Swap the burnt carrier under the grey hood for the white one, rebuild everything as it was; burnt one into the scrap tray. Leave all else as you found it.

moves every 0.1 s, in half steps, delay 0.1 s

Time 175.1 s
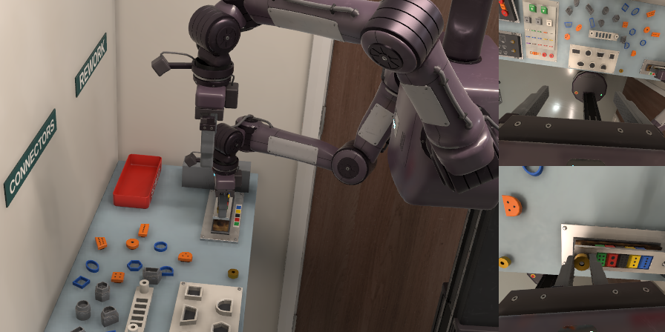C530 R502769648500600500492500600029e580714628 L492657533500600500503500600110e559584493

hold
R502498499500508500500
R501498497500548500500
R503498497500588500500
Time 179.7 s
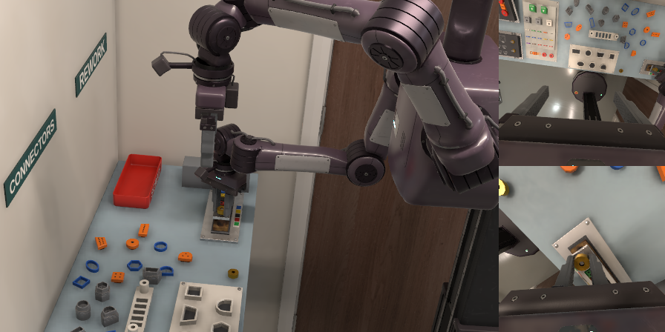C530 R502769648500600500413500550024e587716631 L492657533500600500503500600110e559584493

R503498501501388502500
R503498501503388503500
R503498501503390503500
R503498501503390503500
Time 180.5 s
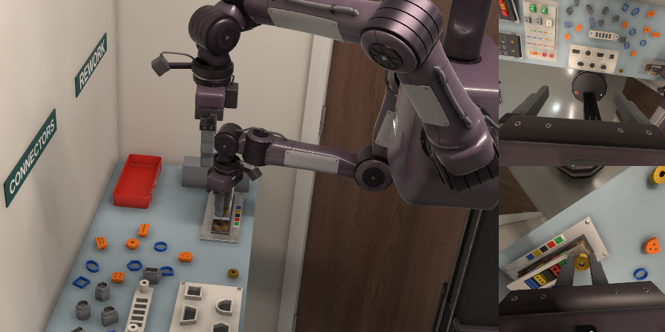C530 R502769648497600500460499408024e592717627 L492657533500600500503500600110e559584493

R503498501503392501500
R503498501504390500500
R503498501504390498500
R503498501506392498500
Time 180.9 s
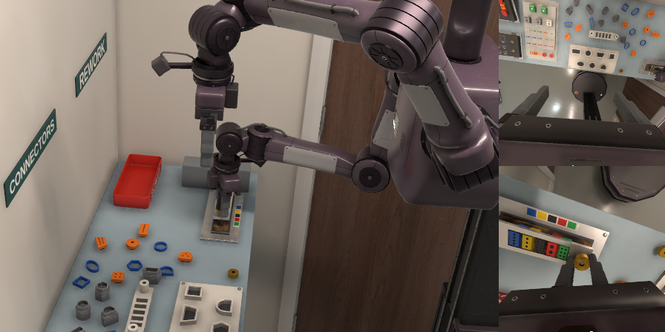C530 R502769648497600499542500409024e591717626 L492657533500600500503500600110e559584493

R503498501506392498500
R503498501504392498500
R503498501504392498500
R503498501504392498500
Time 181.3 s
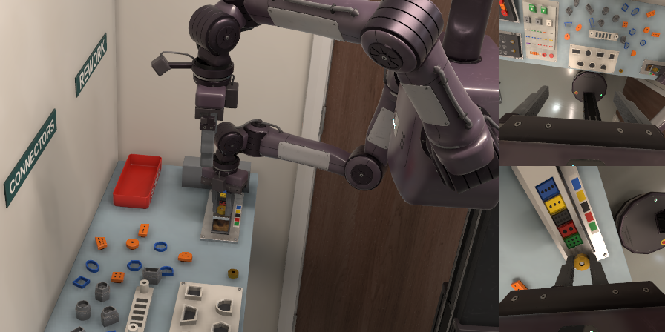C530 R502769648499600499598501480024e585716626 L492657533500600500503500600110e559584493

R503498501502392499500e467488514
R503498501502392499500
R503498501503392501500e485494511
R503498501500392500500e496500506
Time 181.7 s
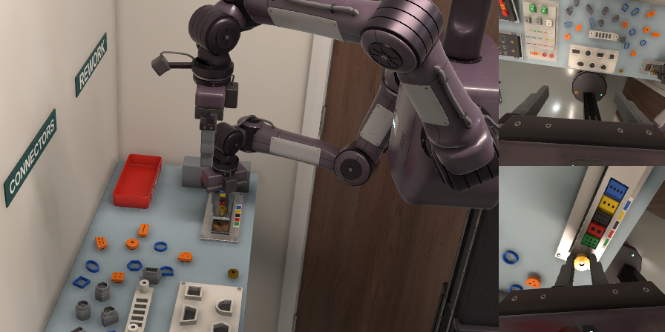C530 R502769648500600500586500551024e581714628 L492657533500600500503500600110e559584493

R503498501500392500500e499500507
R503498501501390502500e499498507
R503498501500398500512e495500504
R503498501500438500500
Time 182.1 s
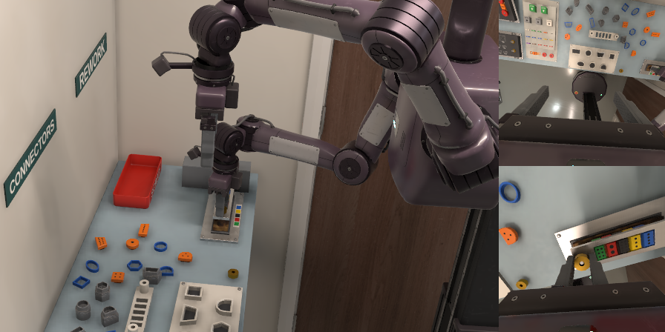C530 R502769648500600500520500598024e580714628 L492657532500600500503500600110e559584493

R503498501501480502500
hold
R504498498
hold
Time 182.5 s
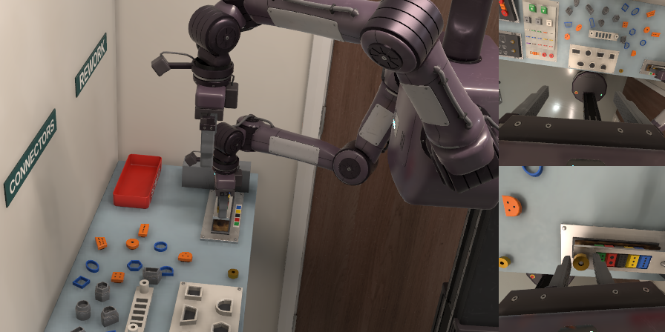C530 R502769648500600500492500600036e581714628 L492657533500600500503500600110e559584493

R501498497500508500500
R501498497500546500500
R504498498500588500500
R504498498500606500500
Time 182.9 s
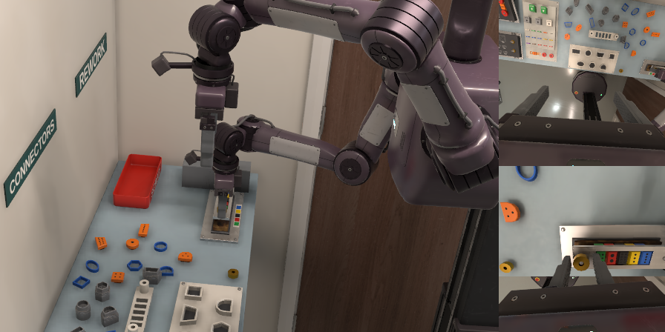C530 R502769648500600500517500599036e583715627 L492657533500600500503500600110e559584493

R502498499500608500500
R502498499500608500500
R502498499500608500500
R502498499501610502500
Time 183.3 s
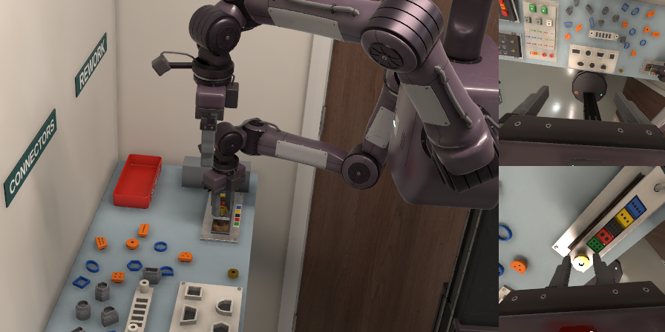C530 R502769648500600500578500562036e586716627 L492657533500600500503500600110e559584493

R502498499501608502500
R503498501500608500500
R502498499500608500500
R502500499500608500500
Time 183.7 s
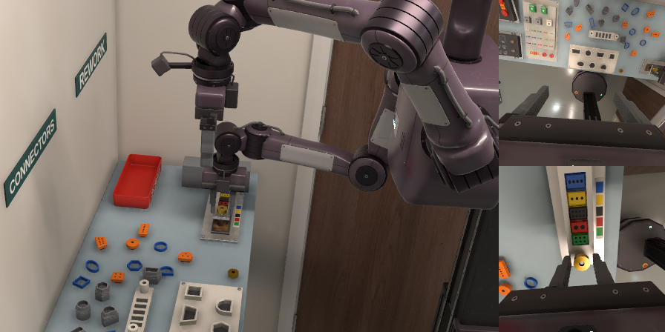C530 R502769648500600500599500483036e590716627 L492657533500600500503500600110e559584493

R502498499500608500500
R502498499501608502500
R503498501500608504500
R503498501500608504500
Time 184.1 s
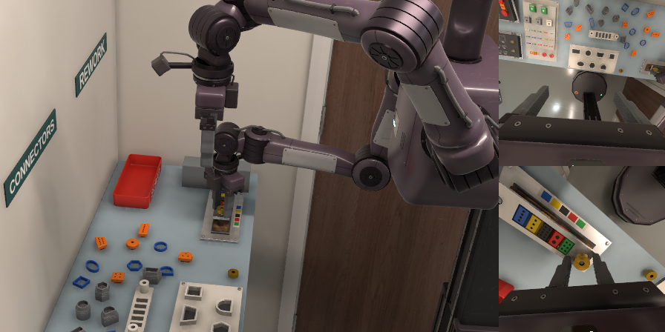C530 R502769648499600500554501416036e591717628 L492657533500600500503500600110e559584493

R502498499499608503500
R502498499499608503500
R502498499499608503500
R502500499498608501500
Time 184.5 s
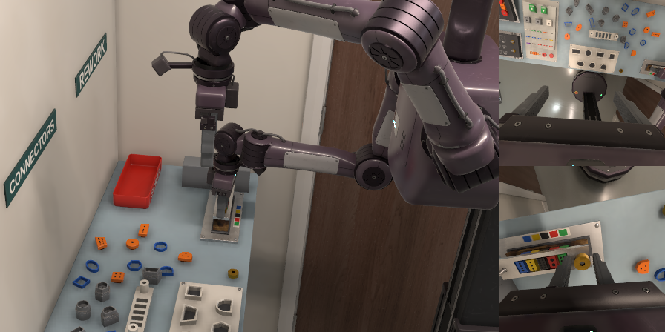C530 R502769648497600501473500404036e592717629 L492657533500600500503500600110e559584493

R502500499498608501500
R502498499498608501500
R503498501497608499500
R503498501497610499500
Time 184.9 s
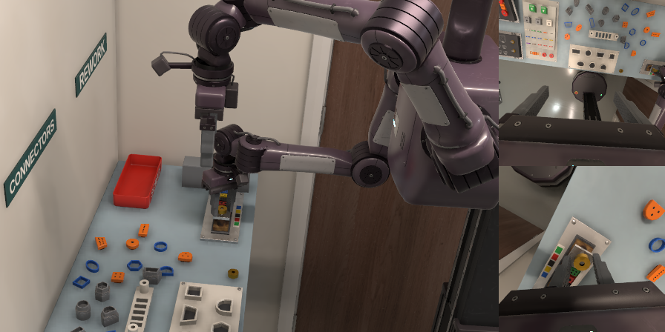C530 R502769648498600502411499455036e589716630 L492657533500600500503500600110e559584493

R502498499496610500500e460490504
R502498499496608500500
R502498499497608499500e477492501
R504498498499608498500e491496499
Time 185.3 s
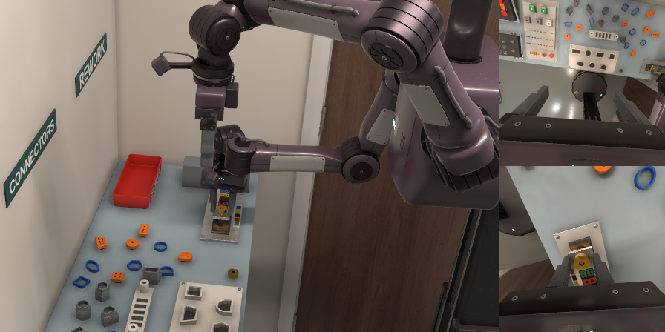C530 R502769648499600500407499537036e582714632 L492657533500600500503500600110e559584493

R504498498500608500500e492498497
R504498498500608500500e494498496
R502498499500600500464e496500495
R502498499500562500500
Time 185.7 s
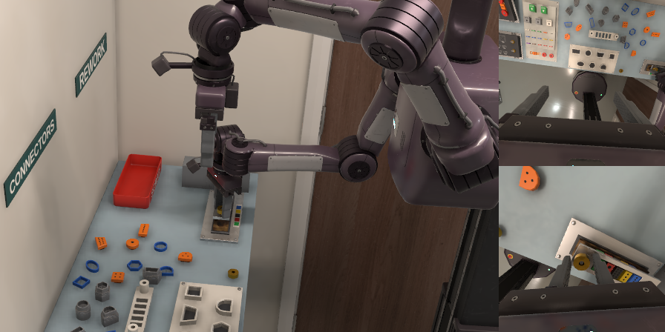C530 R502769648500600500465500594036e582714632 L492657533500600500503500600110e559584493

R502498499500522500500
hold
hold
hold
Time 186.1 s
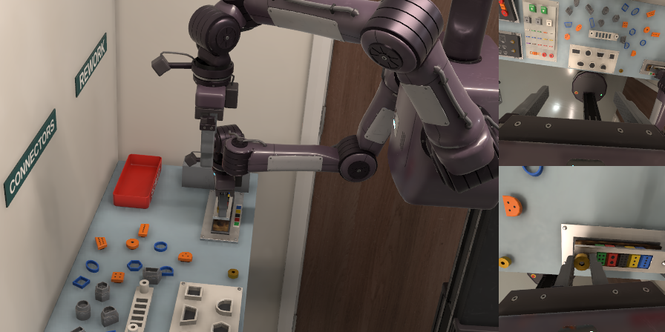C530 R502769648500600500492500600024e581714632 L492657533500600500503500600110e559584493

hold
hold
R503498501501456502500
R503496501501410502500
R503496501500396500500
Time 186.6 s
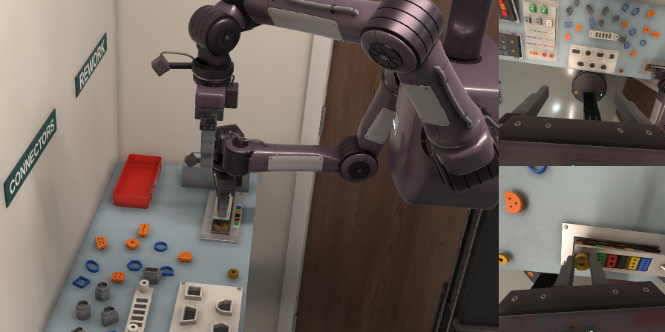C530 R502769648500600500469500595024e584715632 L492657533500600500503500600110e559584493

R503496501500394500500
R502496499501394502500
R502498499500394500500
R503498501500394500500
